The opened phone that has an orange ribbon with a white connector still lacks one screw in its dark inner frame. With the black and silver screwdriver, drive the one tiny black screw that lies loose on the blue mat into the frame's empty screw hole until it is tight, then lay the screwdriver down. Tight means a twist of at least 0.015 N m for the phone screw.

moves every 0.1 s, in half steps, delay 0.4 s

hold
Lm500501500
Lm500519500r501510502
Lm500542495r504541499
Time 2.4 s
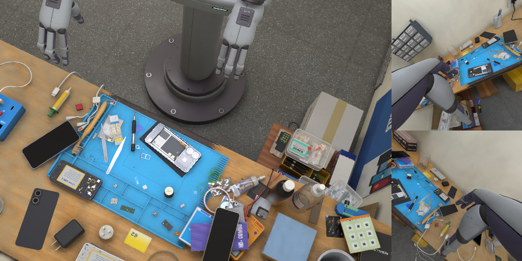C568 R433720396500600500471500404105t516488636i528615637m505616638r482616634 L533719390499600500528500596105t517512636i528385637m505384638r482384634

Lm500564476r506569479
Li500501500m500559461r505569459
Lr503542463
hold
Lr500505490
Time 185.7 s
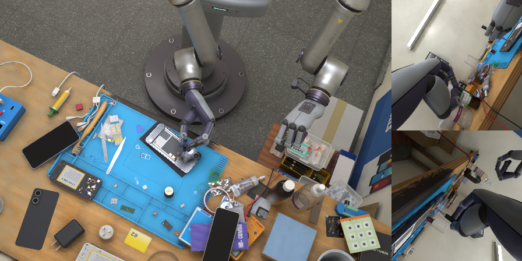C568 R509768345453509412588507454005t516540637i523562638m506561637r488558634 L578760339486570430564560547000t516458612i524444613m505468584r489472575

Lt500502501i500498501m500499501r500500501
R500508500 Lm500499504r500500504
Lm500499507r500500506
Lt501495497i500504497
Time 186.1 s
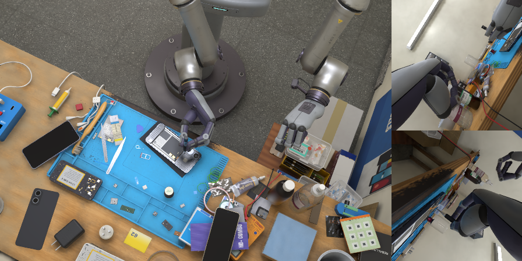C568 R509768345453508412588508454005t516540637i523562638m505561637r488558634 L578760339486570430564560547000t516456611i523446611m506468582r489472572

R499504503 Lt502491495i500508495m500500501r500499500
R499500503 Lm500500496r500500496
R498498501 Lt501495498i500504498m500501495r500500495
R500496500 Lt501500500i500500501m500501495r500501496
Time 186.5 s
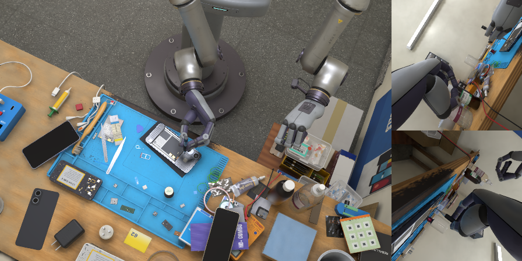C568 R509768345453508412588508454005t516540637i523562638m506561637r488558634 L578760339486570430564560547000t516458612i524444613m506468584r489472575

Lt500502501i500498501m500500495r500501497
Li500498501m500500501r500500501
R500500500 Lm500499505r500499504
Lt501500499i500500499m500499507r500499506
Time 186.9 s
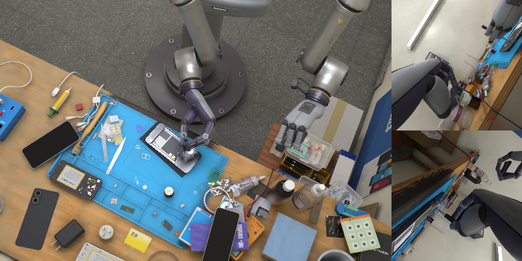C568 R509768346453509412588508454005t516540637i523562638m505561637r488558634 L578760339486570430564560547000t516456611i523446611m506468584r489472574

Lt501495497i500504497m500499505
Lt502491495i500508494m500500501r500500501
Lt501493497i499506496m500501495r500500496
Lt501498499i500502499r500500495
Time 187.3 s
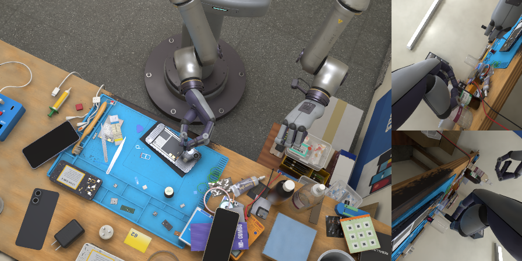C568 R509768346453509412588508454005t517540637i523562638m506561637r488558634 L578760339486570430564560547000t516458612i524444613m506468583r489472573

Lt500502501i500498502m500501495r500501496
R499500498 Lm500500498r500500498
R499498498501500502500 Lt500502501i500498501m500499503r500500502
Lt501500500i500500499m500499506r500500505
R501500497503500501500 Lt501495498i500504497r500500505
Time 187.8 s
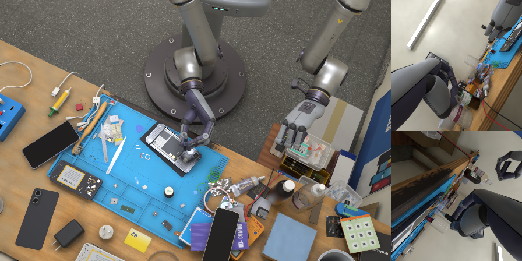C568 R509768346453509412588508454005t517540637i523562638m506561637r488558634 L578760339486570430564560547000t516456611i523446611m506468583r489471574

Lt502491495i500508494m500500501r500500501
R500500500 Li499507496m500501496r500500496
Lt501498499i500502499m500501495r500500495
Lt500502501i500498502m500501495r500501496
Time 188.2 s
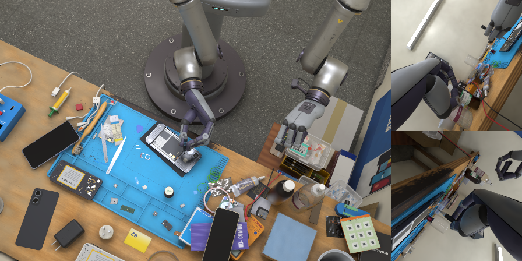C568 R509768345453509412588509454005t517540637i523562638m506561637r488558634 L578760339486570430564560547000t516458612i524444613m505468582r489472572

Li500498501m500500498r500500499
Lm500499503r500500503
Lt500500499i500500499m500499506r500499505
Lt501495497i500504497r500499505
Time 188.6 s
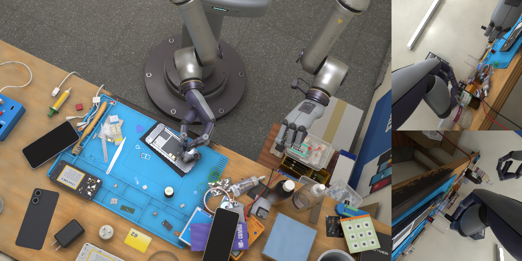C568 R509768345453510412588510454005t517540637i523562638m506561637r488558634 L578760339486570430564560547000t517456611i523446612m505468582r489472572

Lt501491495i499508494m500500501r500500501
Lt501493497i499507496m500500496r500500496
Lt501498499i500502499m500501495
R500502500 Lt501502501i500498502m500501495r500501496
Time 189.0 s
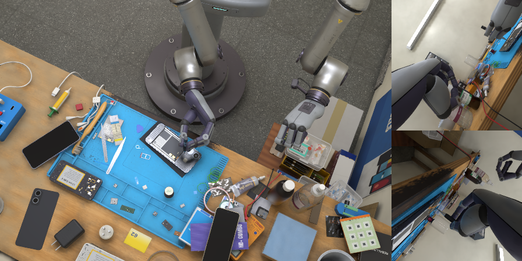C568 R509768345453510412588510454005t517540637i523562638m506561637r488558634 L578760339486570430564560547000t516458612i524444612m506468584r489472574

Li500497501m500500498r500500499
R500504500 Lt500502501m500499503r500500502
R500504500 Lt500500499i500500499m500499506r500499505
R499506503498500501500 Lt501495497i500505497m500499506r500500505
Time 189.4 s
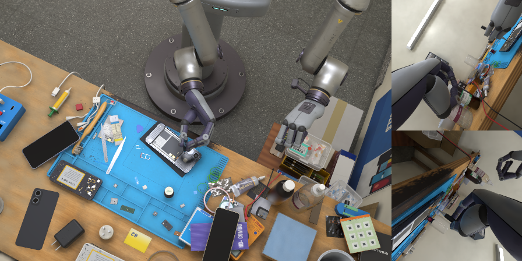C568 R509768345453510412588510454005t517540637i523562638m505561637r488558634 L578760339486570430564560547000t516456611i523446612m505468581r489472572

R499510503 Lt501491495i499508495m500500501r500500501
R501512502 Lm500500497r500500497
R502514504 Lt501495498i500504498m500501495r500500495
R500514504 Lt501500500i500500501m500501495r500501496
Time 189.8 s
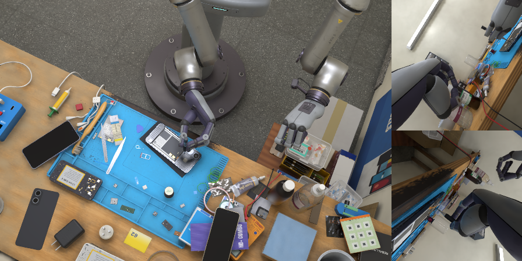C568 R509768345453510412588510454005t516540637i523562638m506561637r488558634 L578760339486570430564560547000t516458612i524444612m505468583r489472573

Lt500502501i500498502m500501495
Li500498501m500500501r500500501
Lt500501500m500499505r500499504
Lt501499499i500501499m500499508r500499506
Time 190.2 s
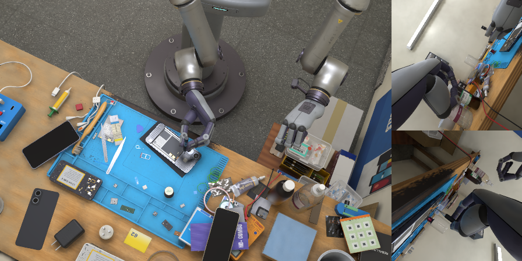C568 R509769345453508412588509454005t516540637i523562638m505561637r488558634 L578760339486570430564560547000t516456611i523446611m506468583r489472572

Lt501495497i499505496m500499505
R499514503502504499500 Lt502491495i500508494m500499500r500500501
R501514502502508499500 Lt501493496i499506495m500501495r500500496
R501514502503510501500 Lt501498499i500501499r500500495
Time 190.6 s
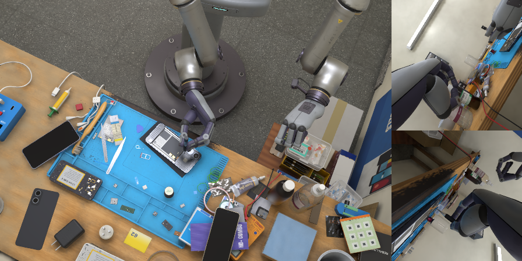C568 R509769345453508412588509454005t516540637i523562638m505561637r488558634 L578760339486570430564561547000t516458612i524444613m506468583r489472573

R501514502504510500500 Lt500502501i500497502m500501495r500501496
R502514504504508498500 Lm500500498r500500498
Lt500502501m500499503r500500502
Lt501498499i500502498m500499506r500500505
